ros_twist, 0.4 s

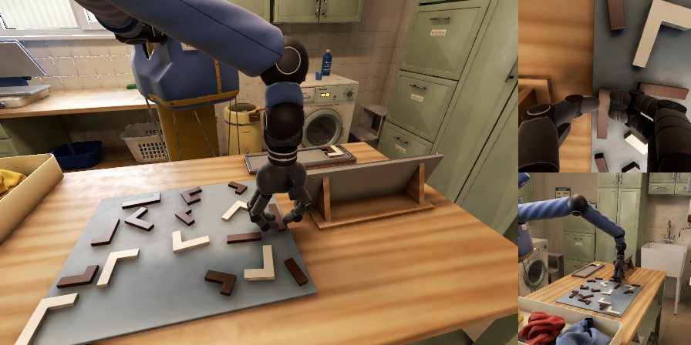R 881 -188 22, 0 0 -100, -42 -91 0, 12, tips 0 -18 158, 15 16 160, -15 16 160. Camera 1202 -486 430, -69 51 -52, 60 80 -1

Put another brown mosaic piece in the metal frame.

twist: {linear: {x: 0.032, y: -0.046, z: 0.130}, angular: {x: 0.00, y: 0.00, z: 0.00}}
gripper: {position: 0.000}
thumb: {thumb_x: 0.000, thumb_y: 0.007, thumb_z: -0.002}
index: {index_x: 0.000, index_y: -0.007, index_z: 0.000}
middle: {middle_x: 0.000, middle_y: -0.006, middle_z: 0.000}
